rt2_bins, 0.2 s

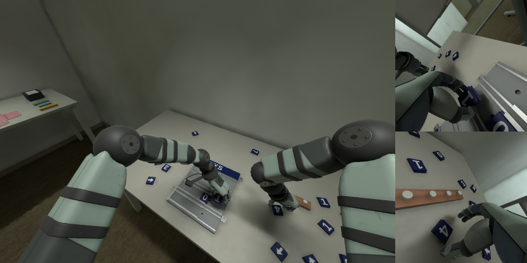R 408 -327 54, 1 0 -100, -7 -100 0, 61, tips 13 3 105, 20 76 105, 5 77 105, -9 34 56. L 426 -76 64, -1 1 -100, 51 86 0, 32, tips 13 -17 104, 20 -61 106, 5 -61 105, -8 -37 47. Base. Camera 141 1 642, 78 2 -62, 3 -100 0

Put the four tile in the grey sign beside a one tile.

0 129 125 117 128 128 130 62 128 128 128 128 128 128 128 128 128 128 128 128 128 128 128 128 128 128 199 128 128 128 128 128 128 128 128 128 128 128 128 128 128 128
